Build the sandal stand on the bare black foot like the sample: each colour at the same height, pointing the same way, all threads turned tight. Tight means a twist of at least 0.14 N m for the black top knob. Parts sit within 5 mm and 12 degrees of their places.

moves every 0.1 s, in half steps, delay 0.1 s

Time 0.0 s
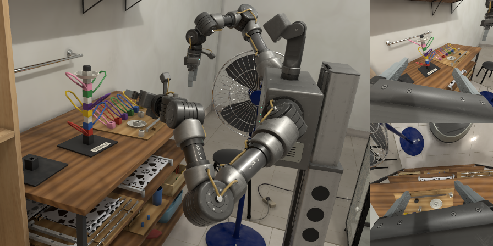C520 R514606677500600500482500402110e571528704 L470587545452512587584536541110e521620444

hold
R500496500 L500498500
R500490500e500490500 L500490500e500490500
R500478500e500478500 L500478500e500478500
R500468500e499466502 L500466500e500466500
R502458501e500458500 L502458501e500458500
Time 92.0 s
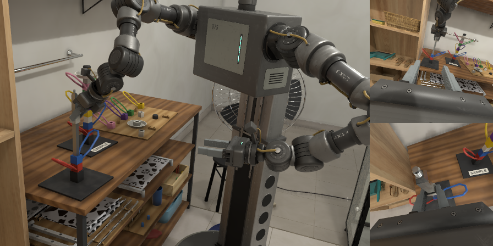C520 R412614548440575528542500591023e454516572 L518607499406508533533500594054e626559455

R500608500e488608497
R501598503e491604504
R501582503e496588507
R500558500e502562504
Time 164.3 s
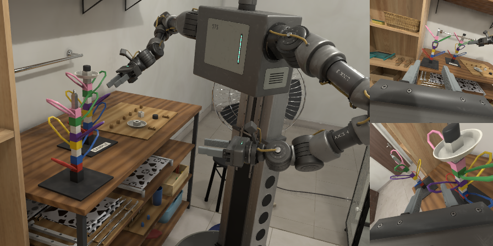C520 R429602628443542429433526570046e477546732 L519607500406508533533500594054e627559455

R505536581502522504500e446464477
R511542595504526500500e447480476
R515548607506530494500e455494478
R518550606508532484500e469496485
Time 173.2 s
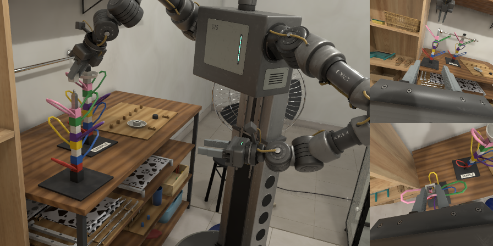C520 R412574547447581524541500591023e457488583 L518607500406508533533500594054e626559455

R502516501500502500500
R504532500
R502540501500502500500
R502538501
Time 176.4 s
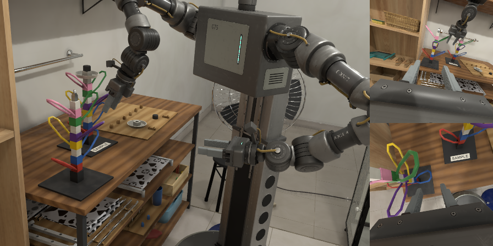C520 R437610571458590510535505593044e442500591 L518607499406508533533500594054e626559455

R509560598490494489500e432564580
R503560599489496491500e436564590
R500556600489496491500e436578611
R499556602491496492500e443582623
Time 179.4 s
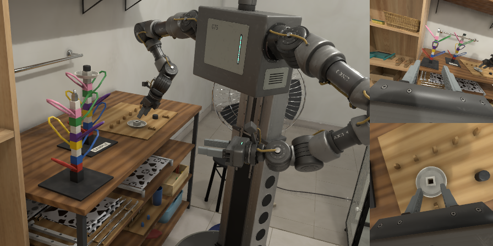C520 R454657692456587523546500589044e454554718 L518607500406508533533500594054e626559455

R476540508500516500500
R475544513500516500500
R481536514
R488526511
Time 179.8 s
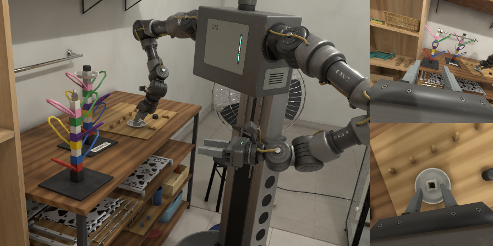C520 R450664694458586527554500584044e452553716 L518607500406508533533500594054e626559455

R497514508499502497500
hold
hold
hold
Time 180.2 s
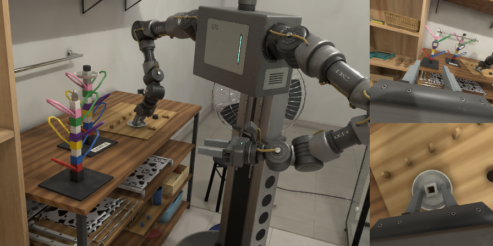C520 R449668695459587528556500583044e452554715 L518607500406508533533500594054e626559455

hold
R500500500500500500460
R500500500500500500460
R500500500500500500460
R500500500500500500462
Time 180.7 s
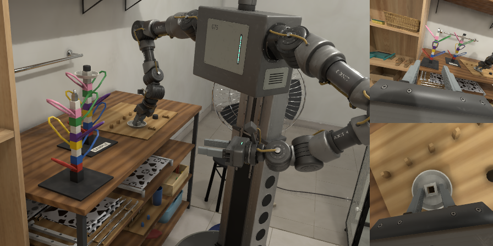C520 R449668695459587528557500582031e452554715 L518607500406508533533500594054e626559455

hold
hold
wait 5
R499470497
R499442490500498500500
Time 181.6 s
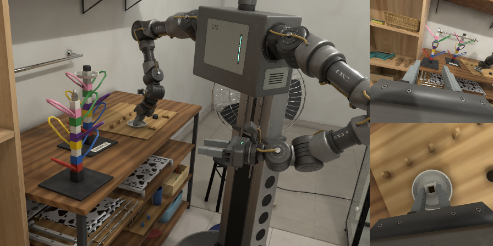C520 R449668695459587528556500583027e452554715 L518607500406508533533500594054e626559455

R495430459494496498500
R491442425488492497500
R487460397484490495500
R486480384484488492500
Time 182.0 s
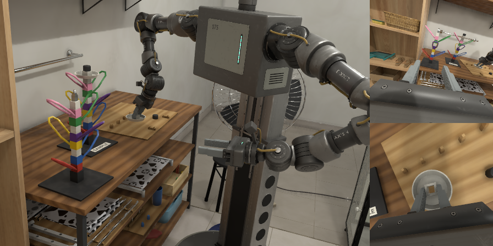C520 R447655685460589522553504585027e454546719 L519607500406507533533500594054e626559455

R484492383485488490500
R483494385487490491500
R486492384489490491500
R487490383491490492500
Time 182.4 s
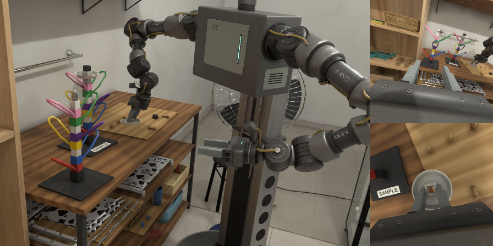C520 R444652661464593508547511588027e444553708 L518607500406508533533500594054e626559455

R488482385494492491500e418520360
R489474386499494490500e412492337
R490460394504494490500e419456322
R492450400507494493500e434428318
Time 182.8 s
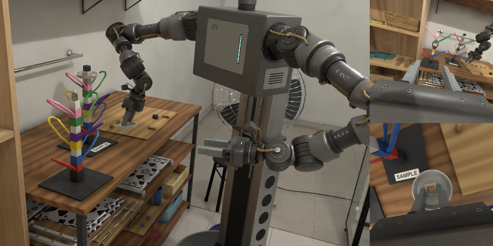C520 R442648637470595503542511590027e427558681 L518607500406508533533500594054e626559455

R497438408509496494500e454400319
R501428413510498495500e472382328
R506418421512498496500e499370342
R509412427509498496500e516376375
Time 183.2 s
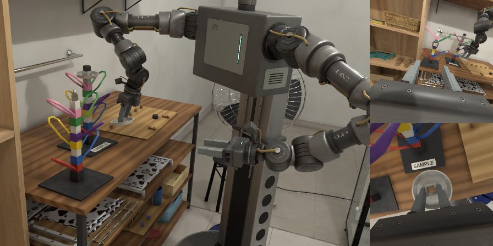C520 R441635618473596507540504592027e417539645 L518607500406508533533500594054e626559455

R511410434508498498500
R510408435507498500500e534390424
R511406438506498502500e546382432
R508404439503498502500e553386451
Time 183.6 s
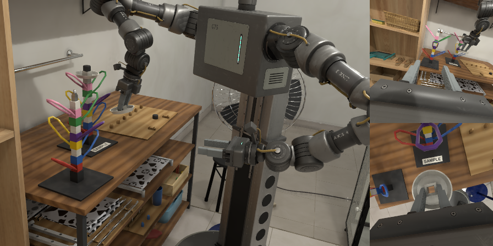C520 R443616605473595513538499592027e422515623 L518607500406508533533500594054e626559455

R508402436502498504500
R503404436501498506500
R493406434503500507500
R485410431503500507500e556420479
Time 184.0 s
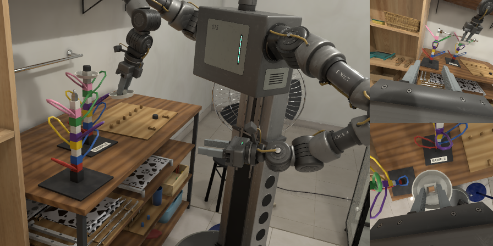C520 R444596592470594514537498593027e432494615 L518607500406507533533500594054e626559455

R474418426502500508500e564422474
R462424421501500510500e559440471
R448436417502502511500
R438448418502502511500
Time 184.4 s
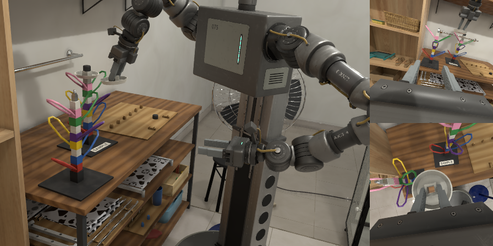C520 R438580576464592516538499592027e444479610 L518607500406507533533500594054e626559455

R428466416502502511500
R423478416502502511500
R424494418501504510500e523528434
R425502424502504508500e521536433
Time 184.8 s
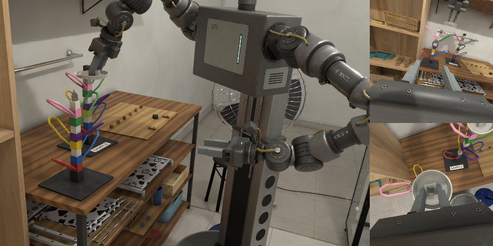C520 R424573559459589519540499592027e449479600 L518607500406508533533500594054e626559455

R439510440502502508500e516538441
R454512457e511534457
R473510478
hold
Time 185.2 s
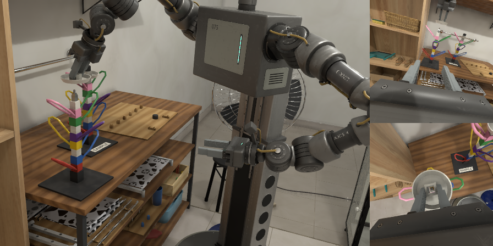C520 R413574547456587521542499591027e453486588 L518607499406508533533500594054e626559455

hold
hold
hold
R501516498
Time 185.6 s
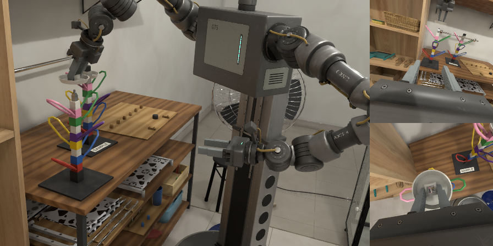C520 R412575547455587520541500591027e453487588 L518607500406508533533500594054e626559455

R503532499500502500500
R503540499
R502538501
R502538501
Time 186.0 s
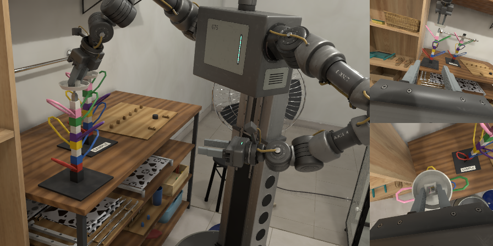C520 R413581547456587521542500591027e452491586 L518607500406508533533500594054e626559455

R502538501
R500540500
R500538500
R500526500
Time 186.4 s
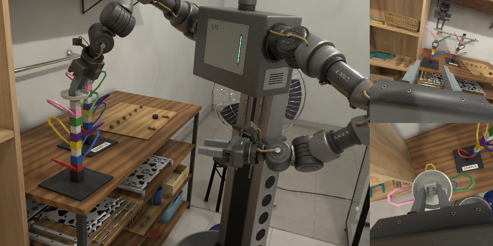C520 R413589547456587521542500591027e450496585 L518607500406508533533500594054e626559455

hold
hold
hold
hold
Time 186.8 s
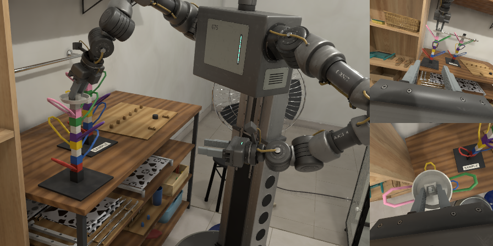C520 R413591547456587521542500591027e449498584 L518607500406508533533500594054e626559455

hold
R499500502500500500517
hold
hold
hold
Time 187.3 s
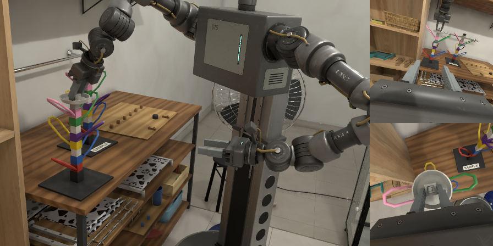C520 R413591547456587521542500591037e449498584 L518607500406508533533500594054e626559455

R503496499500500500506
R515474495
R532454494
R558462518499498494500e510454521
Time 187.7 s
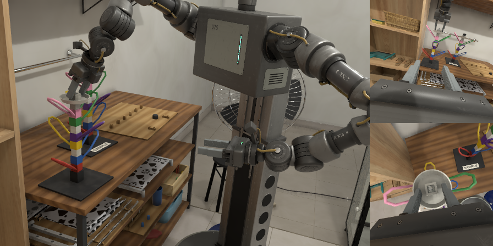C520 R414589547456587521542500591050e450497584 L518607500406508533533500594054e626559455

R579486548498498489500e492456542
R581514571497496486500e473472554
R573534582497496486500e462490556
R564550586498498485500e455506552
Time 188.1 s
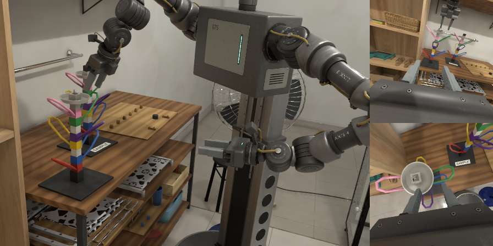C520 R428585554460590519540499591050e449488591 L519607499406507533533500594054e626559455

R559558585498498485500e454520546
R551564584498498485500e454528542
R539568587499498487500
R528572589499498487500
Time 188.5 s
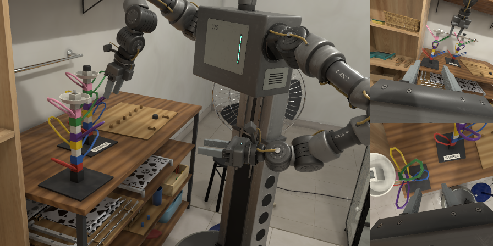C520 R440596571468594516538497592050e440491601 L518607500406508533533500594054e626559455

R521574587500496488500
R513576587499498490500
R509576586499498490500e445584560
R503576588498498492500e444592573
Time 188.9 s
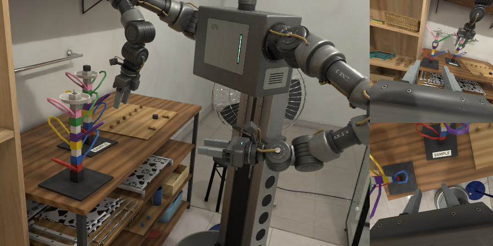C520 R444611589475596515536495593050e430502609 L518607500406508533533500594054e626559455

R501576588500496493500
R500572590500496493500
R502570594498496492500e467588607
R505562596497496493500e475586621
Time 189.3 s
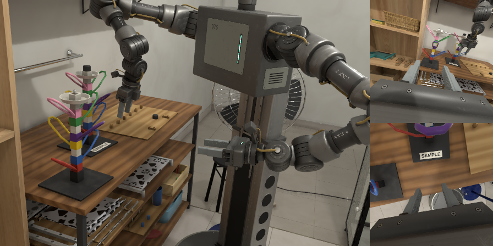C520 R445627607481597514534493594050e420520624 L518607500406508533533500594054e626559455

R510558599497496493500e487580632
R515552602497494493500e499574646
R520548603497494493500e516570657
R524540603497494493500e534558666
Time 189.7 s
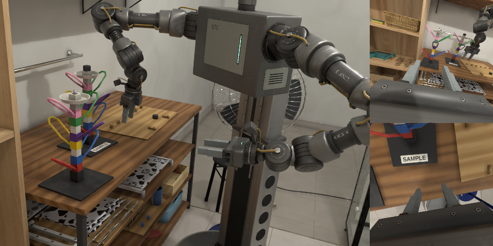C520 R447639627486598511530494595050e417537651 L518607500406508533533500594054e626559455

R529538604497494493500e556554673
R533532604496494495500e577542677
R537532606496494495500e595524675
R538530605497492498500
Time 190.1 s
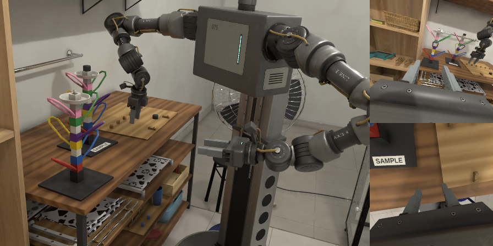C520 R452647648490599509526494596050e428548686 L518607500406508533533500594054e626559455

R538530605496492500500
R539528603496492502500
R539530603496492502500
R539530603495492504500
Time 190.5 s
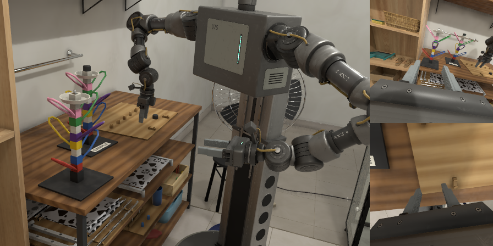C520 R460654670490599506521496598050e449545714 L518607500406508533533500594054e626559455

R536528604495492504500e556454543 Le500500500
R532524606497490505500e530462524
R529520606496490502500e513472509 Le500500500
R524514608496490500500e510472506
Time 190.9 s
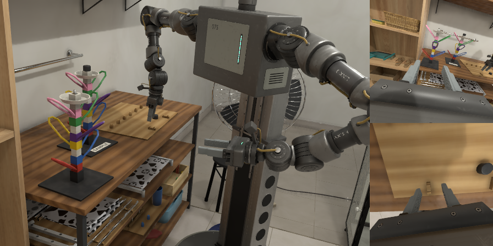C520 R467659692487599504516498599050e461537724 L518607500406508533533500594054e626559455

R518506609496492495500e510476504
R511496609498492489500
R504486602498492485500
R498480584499494483500
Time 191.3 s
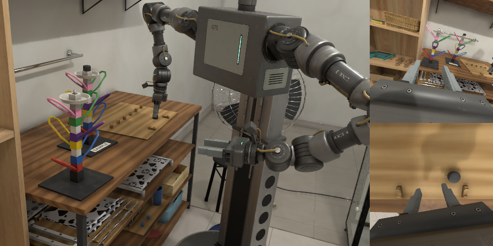C520 R471661714491600500509501600050e463531725 L518607500406508533533500594054e626560455

R497482560500496486500
R497488531501498491500
hold
hold
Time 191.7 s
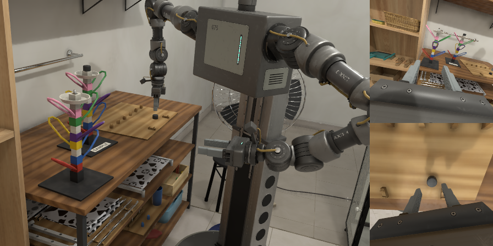C520 R470657727500600500506500600050e465525726 L518607500406508533533500594054e626559455

hold
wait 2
R501502498
hold
hold
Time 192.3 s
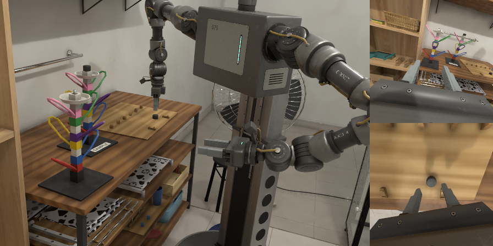C520 R470657727500600500506500600050e465525726 L518607500406508533533500594054e626559455

hold
R497518501
R496538502
R497550501
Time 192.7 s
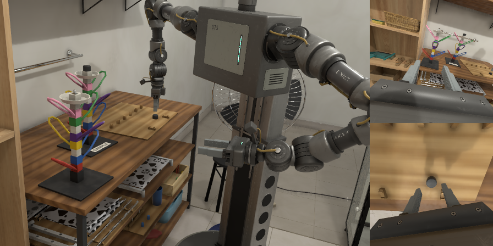C520 R470660727500600500506500600050e464526726 L518607500406508533533500594054e626559455

R497550501
R497540501
R500526500
R502512501
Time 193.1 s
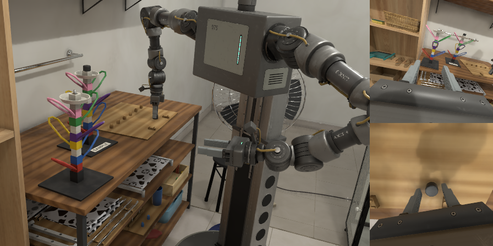C520 R470669727501600500506500600050e460536724 L518607500406508533533500594054e626559455

R502504501
hold
hold
R500500500500500500460
R501500498500500500460
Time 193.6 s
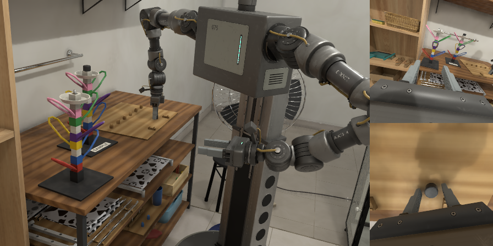C520 R470670727500600500506500600050e460538724 L518607500406508533533500594054e626559455

R501500498500500500460
R500500500500500500463
hold
hold
hold
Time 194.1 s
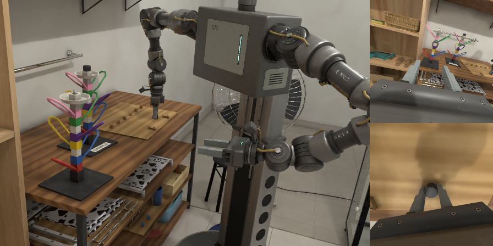C520 R470670727500600500506500600030e460538724 L518607500406508533533500594054e626559455

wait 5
R500498500
hold
hold
R500500500
hold
hold
R499470497500498500500
R499444490501496498500
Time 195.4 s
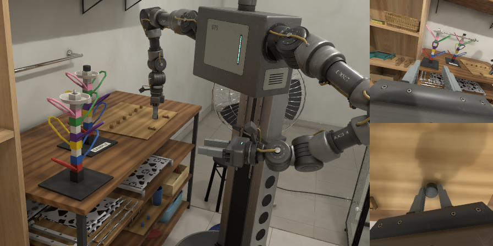C520 R470670727500600500506500600030e460538724 L518607500406508533533500594054e626559455

R495440456503484495500
R491458421505472492500
R485472400506464490500
R485480400506462490500
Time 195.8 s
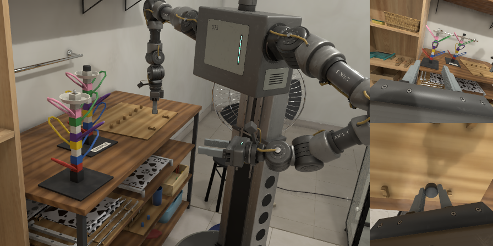C520 R469660719503600502495498600030e463528725 L519607500406507533533500594054e626560455

R486484399506462490500
R486486399508462491500
R488486400508462491500
R488486400507462493500
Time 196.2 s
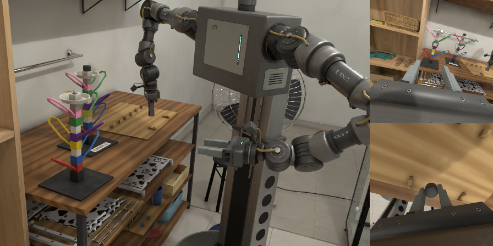C520 R466656699508599509469494595030e460532723 L518607500406508533533500594054e626559455

R487484402507462493500
R484484402507460493500
R485482405507460493500
R486482406506462494500e430578408
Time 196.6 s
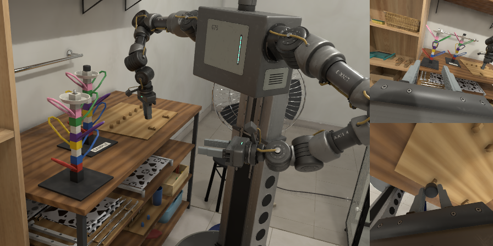C520 R463653678510598516444492582030e450547716 L518607500406508533533500594054e626559455

R488480411506464494500e428556402
R487480420505468496500e426526393
R490478423503468495500e424498385
R487472416502464494500e425478369
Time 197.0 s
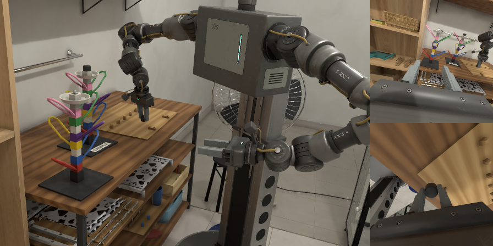C520 R460649660508597521425492565030e436559697 L518607500406508533533500594054e626559455

R486464410502462494500e431464363
R486460406502462494500e441452358
R486456406502460494500e451436357
R488450407502460494500e464420359
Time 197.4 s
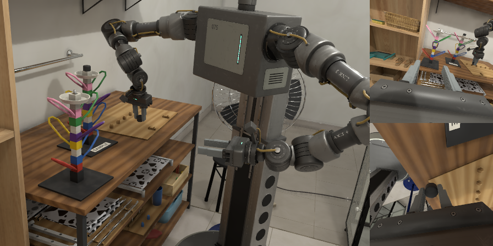C520 R458642642506597524410495543030e422552669 L518607500406508533533500594054e626559455

R489446410500462496500e479408366
R490442411500462496500e494400373
R490438411499462494500e507404393
R488432411498460496500
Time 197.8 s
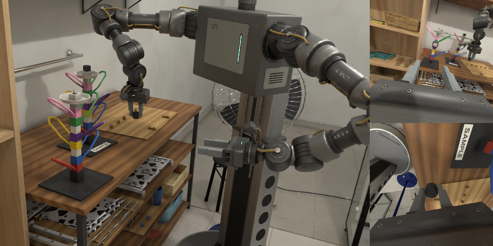C520 R455631623502597526401498517030e417534641 L518607500406508533533500594054e626559455

R485428412497460498500e521420430
R482428413497462498500e528410435
R479426413497462498500e530412446
R476426416495462497500e529426466
